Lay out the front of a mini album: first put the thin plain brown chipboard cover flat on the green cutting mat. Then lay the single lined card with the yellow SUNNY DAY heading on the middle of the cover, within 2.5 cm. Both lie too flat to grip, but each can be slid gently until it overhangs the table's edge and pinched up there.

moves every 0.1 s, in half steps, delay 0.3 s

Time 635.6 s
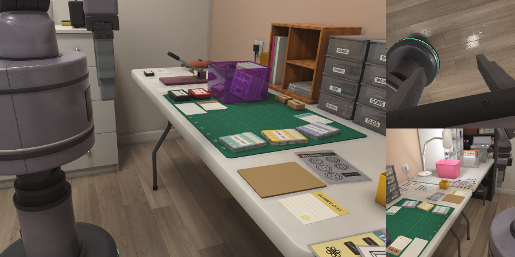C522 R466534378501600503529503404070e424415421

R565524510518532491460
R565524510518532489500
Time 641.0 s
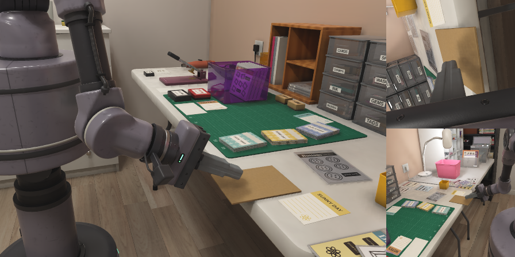C522 R522574379588538528464592487000e444474384

R480528493512500466500
R489530499511500470500
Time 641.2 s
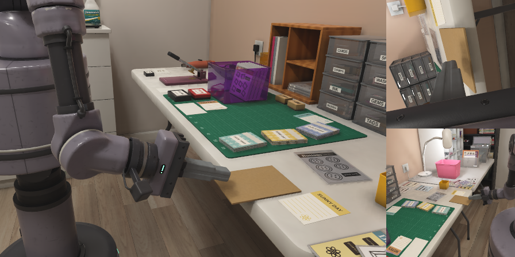C522 R517574377592525530476597492000e440482380

R492526500508502477500
R496516499505502486500
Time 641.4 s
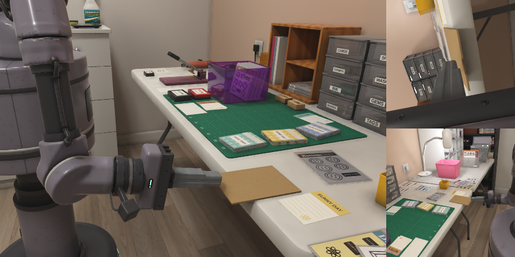C522 R515577377594512531488599496016e437494378

hold
hold
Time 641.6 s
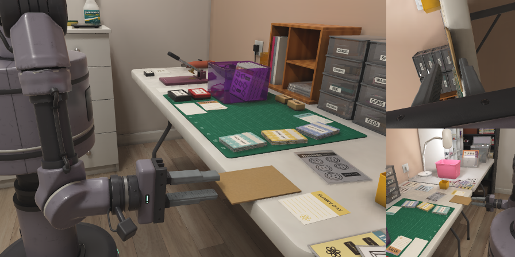C522 R514580377595503531497600499030e436503379

R501500502
R509500504
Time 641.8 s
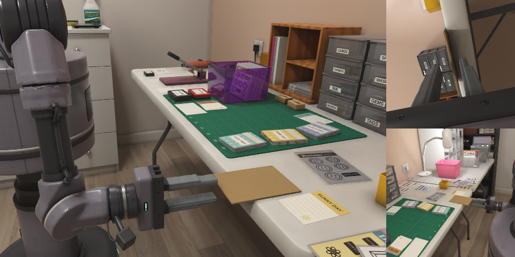C522 R514581376595501530500600500030e436505379

R520500507
R534502512
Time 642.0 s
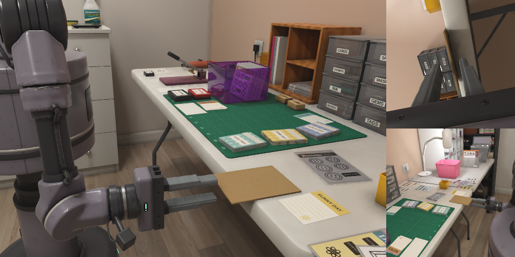C522 R514581376595501530499600500030e436505379

R541502514
R536500511
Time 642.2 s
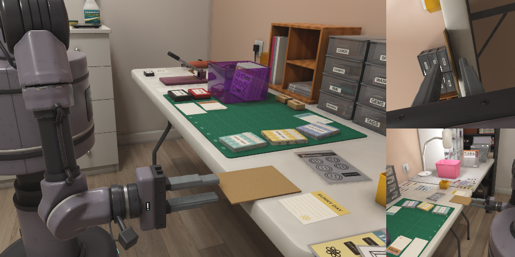C522 R516581377595501530500600500030e437505380

R527498507
R514498505
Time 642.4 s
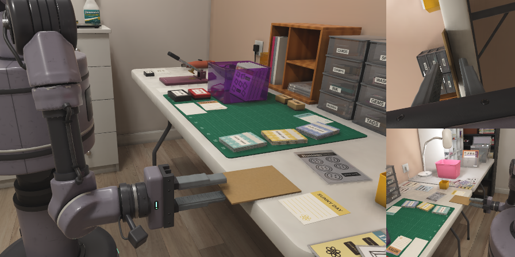C522 R521581379595501531500600500030e440506382

R504500501499500498500
hold
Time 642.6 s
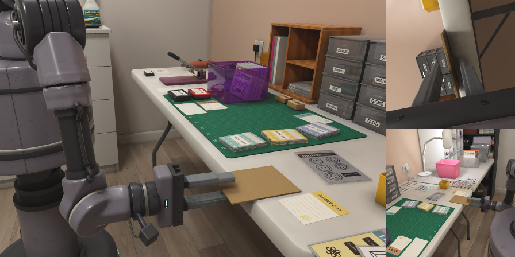C522 R524581380595500530499600500030e442506383

R500500500500500500470
hold
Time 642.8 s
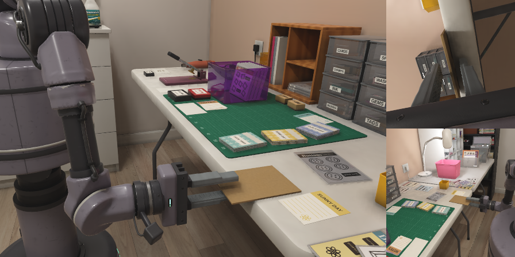C522 R524581380595500531500600500030e442507383

hold
hold
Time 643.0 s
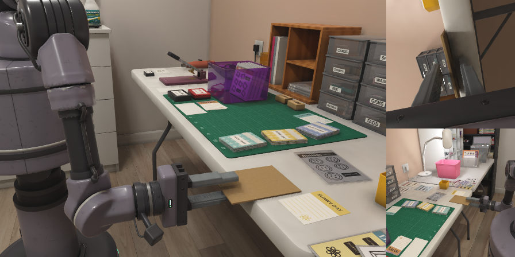C522 R524581380595500531500600500030e442507383

hold
hold
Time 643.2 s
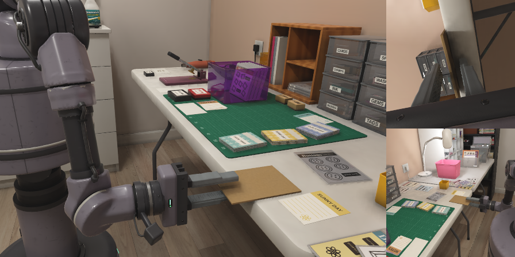C522 R524581380595500531500600500009e442507383

hold
hold
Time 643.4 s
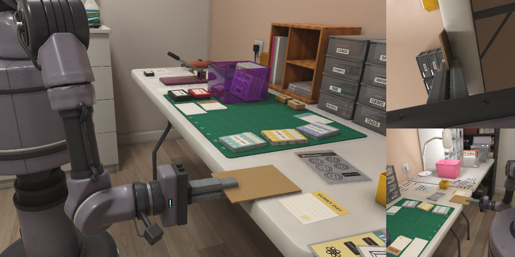C522 R524581380595500531500600500003e442507383

R501490502501500502500
R500478506499500504500
R503462520498500507500
R507448535496498509500
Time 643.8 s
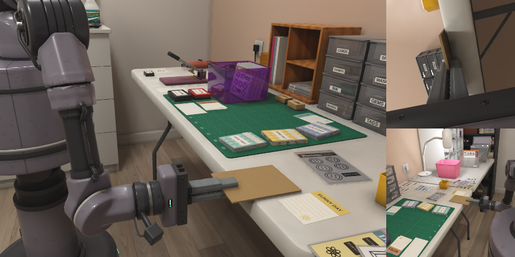C522 R524580380595501530499600500003e443505383

R512442555495496512500
R515442575497496513500
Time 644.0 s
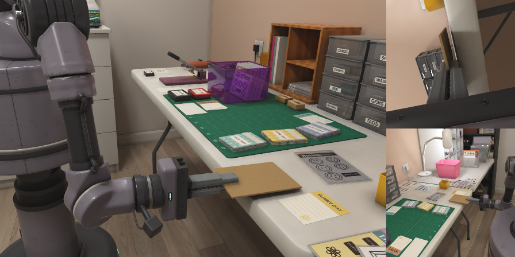C522 R524576382595504530497600499003e444498383

R517448589497496513500
R517458595495496512500
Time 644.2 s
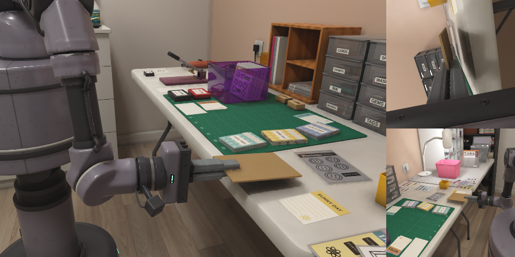C522 R526570388595509530492600497003e447487385

R510474601497496511500
R506488608497496511500
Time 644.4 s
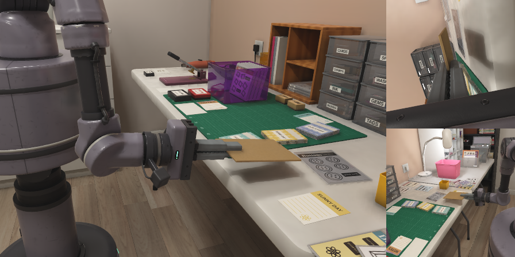C522 R527564397594515530486599495003e451476390

R504496611497496511500
R502500611497496511500
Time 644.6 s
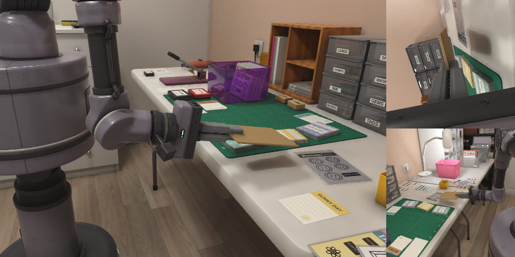C522 R529561408593520531481598494003e456469396

R500502610497498511500
R500502610496498509500
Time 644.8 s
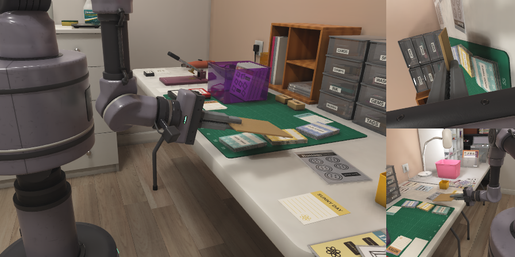C522 R529560420592524531477597492003e460464403

R500504610498496509500
R499506606498496509500
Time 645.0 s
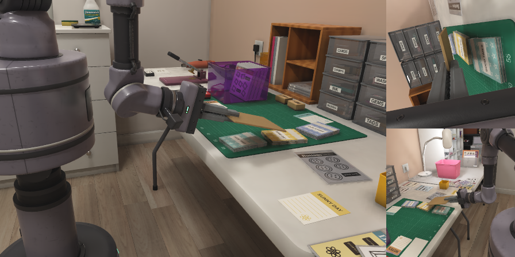C522 R529561432590529531473596490003e465461412

R496512594498498507500
R495518582497500505500
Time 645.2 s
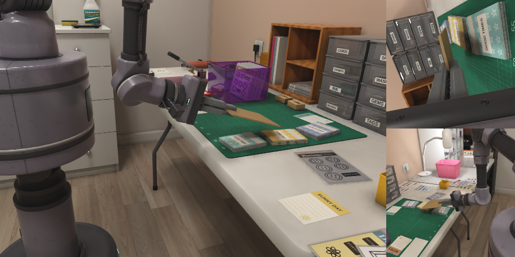C522 R529561445589532532469595489003e469459422

R495518559499500504500
R495514536
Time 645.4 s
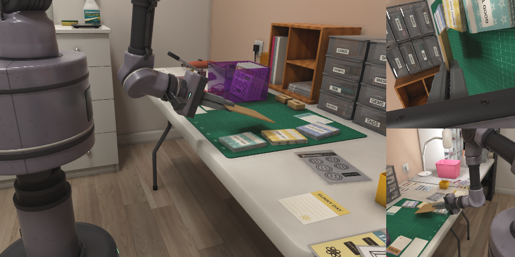C522 R529562455588535532467594488003e472459432

R498506515
hold
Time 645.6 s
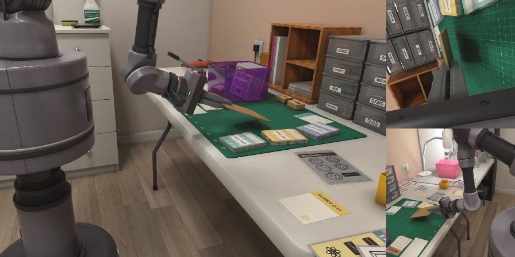C522 R528564462587537532465593487003e474460440

hold
hold
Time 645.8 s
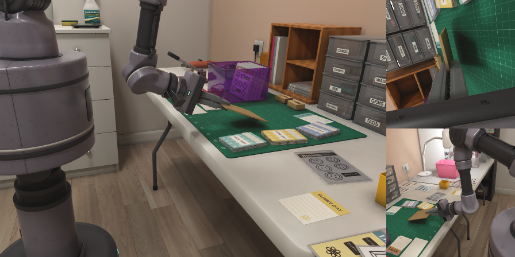C522 R528565464587537532465593487003e475460442

hold
R500508500
R499516498
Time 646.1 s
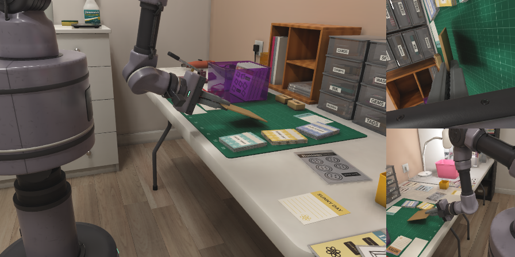C522 R528565464587537532465593487003e475460442

R499518498
R498516499500500500517
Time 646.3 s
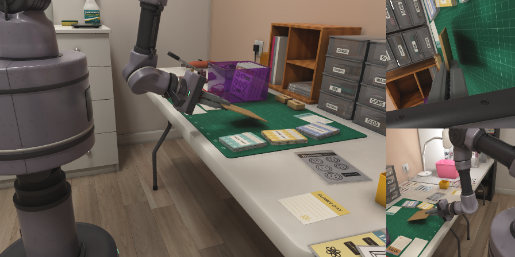C522 R528566464587537532465593487003e475461442

R500510500
hold
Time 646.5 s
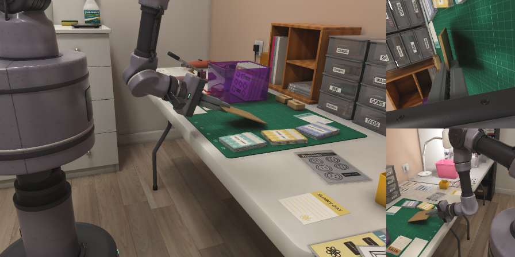C522 R528568464587537532465593487003e476463441

hold
R498500501
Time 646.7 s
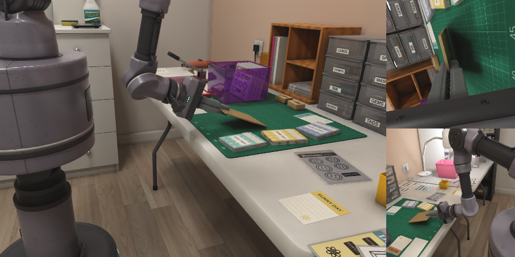C522 R528569464587537532465593487003e476465441

hold
R498502501499500502500
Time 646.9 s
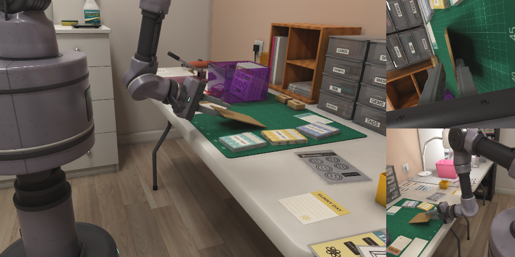C522 R528569464587537532465593487020e476465441

R493508498496500507500
R486516493495500514500
R479524491493500522500
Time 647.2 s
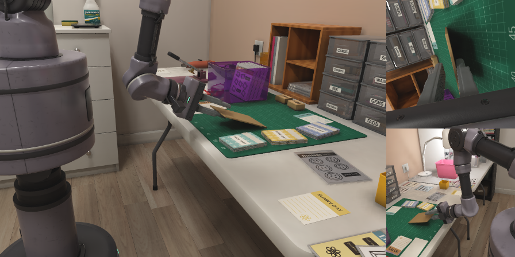C522 R528570464587538532464593487020e476464441

R470528489490500525500
R466522488491500521500
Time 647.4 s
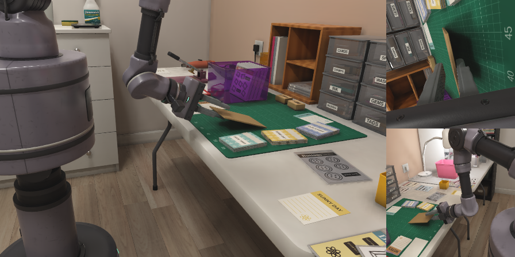C522 R526571464585542531460591485020e476463441

R468512488495500514500
R472506489498500509500
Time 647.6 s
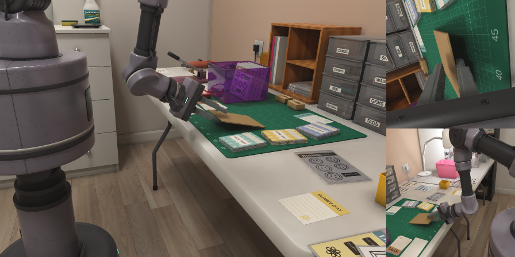C522 R523574462581551530452586482020e475460441

R480502493
R489500497
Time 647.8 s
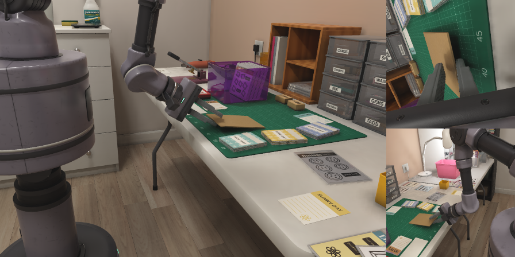C522 R519576461578556529447583481020e474458440

R496500499
hold
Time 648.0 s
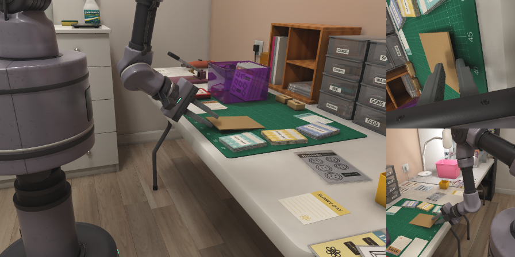C522 R517576460577557528446582480020e473458439

hold
R503490495
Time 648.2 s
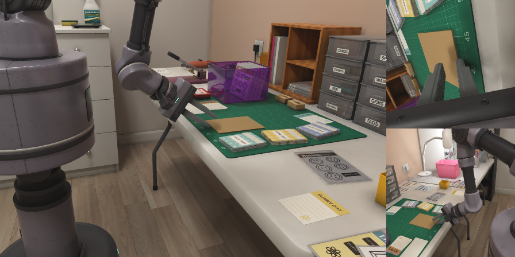C522 R516576460577557528446582480020e473458439

R505478486500500500480
R512468466
R523464444
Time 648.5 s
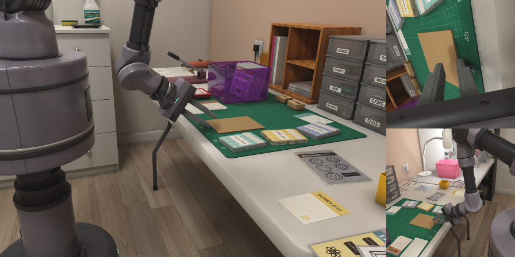C522 R516576460577557528446582480020e473457439

R533474423499500502500
R543486410497500505500
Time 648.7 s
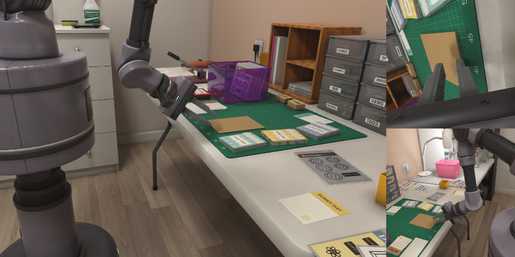C522 R517573458577557528446582480020e471453436

R545494405498500507500
R545498403498500507500
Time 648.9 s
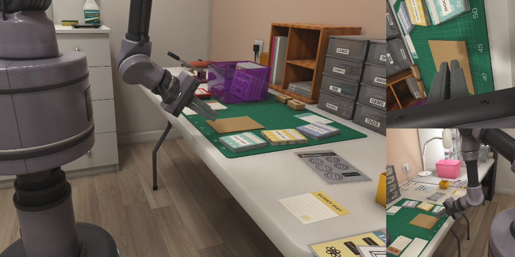C522 R520569451577558528446582480000e467449430

R545500403497500505500
R547500403497502505500
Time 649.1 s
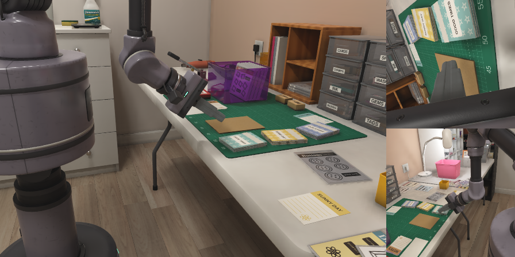C522 R525568440575559528444581480000e464448423

R545500405498502507500
R545500405498502507500
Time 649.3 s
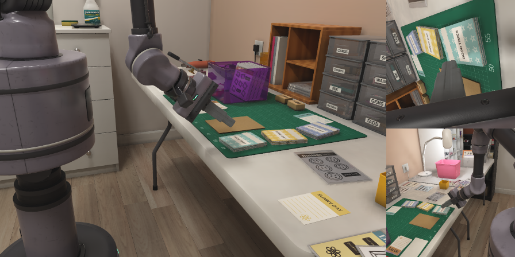C522 R530568430574561528443579479000e462450418

R545500403495502505500
R545502405495500505500
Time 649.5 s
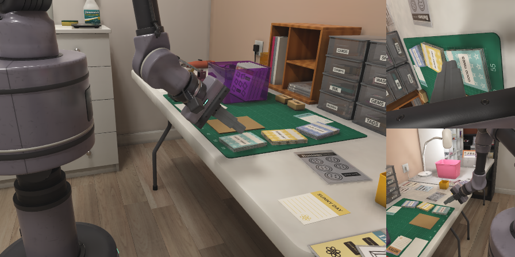C522 R535568419573563528441578479000e461452413

R545500405497500505500
R547500405497502505500
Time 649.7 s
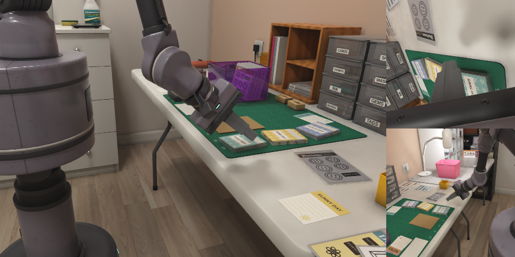C522 R540568408571565527439576478000e460455409

R548502407497502505500
R546506409497502505500
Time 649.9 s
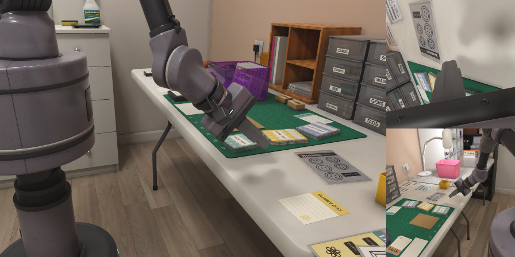C522 R546568398570567527438575477000e460460405

R544512414
R540516423498502501500
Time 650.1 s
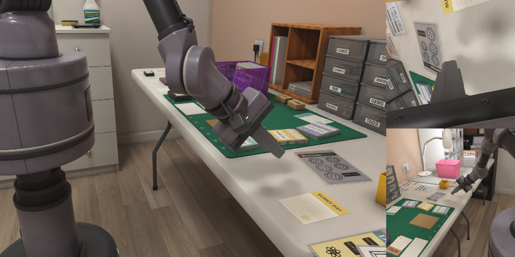C522 R551569387568568526436573476000e460467402

R531516444498502501500
R521512463
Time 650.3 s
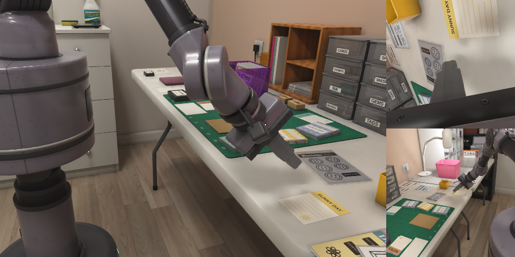C522 R556569377567570526434571476000e460477399

R512506482
hold
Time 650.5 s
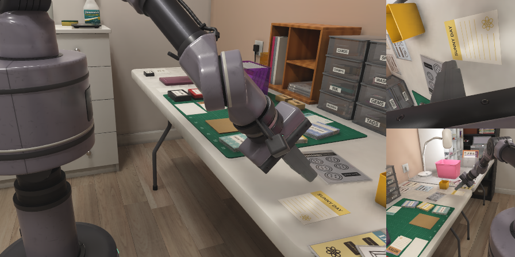C522 R559571369566571525433571476000e460488397

hold
hold
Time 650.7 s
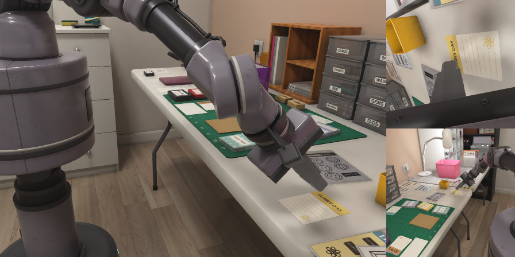C522 R561572365566571524433570476000e460495397

hold
hold
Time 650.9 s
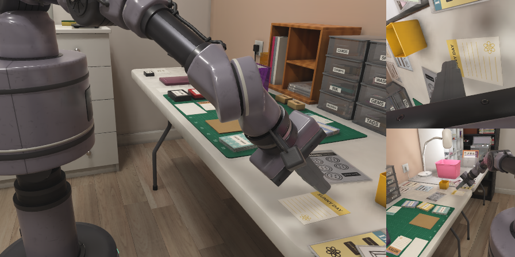C522 R561572365566571524434571476000e460495397

hold
R501500502
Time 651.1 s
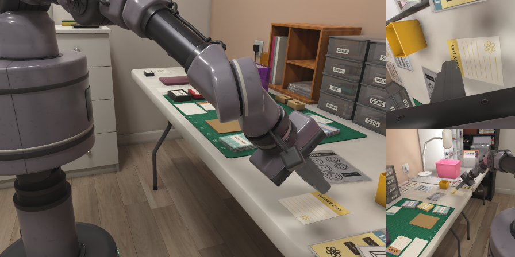C522 R561572365567571524434571476000e460494397

hold
hold
hold
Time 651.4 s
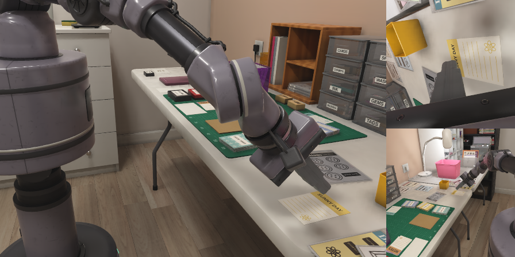C522 R561572365567571524434571476000e460494397

R502512499
R502524501
